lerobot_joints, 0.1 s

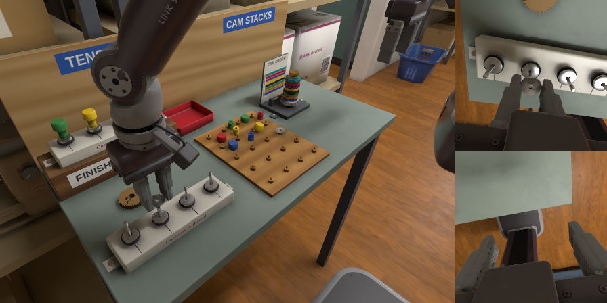R joints -6 7 18 128 0 27 6, 331 -159 212, 0 0 -100, 0 -100 0, 94. L joints 42 46 21 74 0 39 -42, 411 502 96, -1 0 -100, -1 -100 0, 27. Torso joints 831. Base. Camera 87 637 454, 58 -53 -62, -67 -74 1
{"right_j1.pos": -6.1, "right_j2.pos": 6.8, "right_j3.pos": 18.4, "right_j4.pos": 127.8, "right_j5.pos": 0.0, "right_j6.pos": 27.1, "right_j7.pos": 6.1, "right_grip.pos": 100, "left_j1.pos": 41.7, "left_j2.pos": 46.4, "left_j3.pos": 21.3, "left_j4.pos": 74.0, "left_j5.pos": -0.1, "left_j6.pos": 38.6, "left_j7.pos": -42.4, "left_grip.pos": 29, "t1.pos": 830.6, "forward.pos": 0.0, "left.pos": 0.0, "turn_left.pos": 0.0}

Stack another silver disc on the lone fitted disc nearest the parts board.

{"right_j1.pos": -6.1, "right_j2.pos": 6.8, "right_j3.pos": 18.4, "right_j4.pos": 127.8, "right_j5.pos": 0.0, "right_j6.pos": 27.1, "right_j7.pos": 6.1, "right_grip.pos": 100, "left_j1.pos": 41.7, "left_j2.pos": 47.0, "left_j3.pos": 21.4, "left_j4.pos": 73.7, "left_j5.pos": -0.1, "left_j6.pos": 38.0, "left_j7.pos": -42.4, "left_grip.pos": 22, "t1.pos": 830.6, "forward.pos": -0.2, "left.pos": -0.1, "turn_left.pos": 0.0}
